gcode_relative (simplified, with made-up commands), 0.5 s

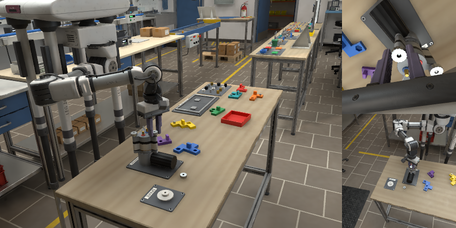R 620 -84 148, -1 -1 -100, -19 -98 1, 25. Base. Camera 1315 -789 628, -60 70 -39, 76 64 -4

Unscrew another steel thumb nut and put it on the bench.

G91 G1 X-0.6 Y0.6 Z3.1 A0.4 B0.1 C32.5 S19.7
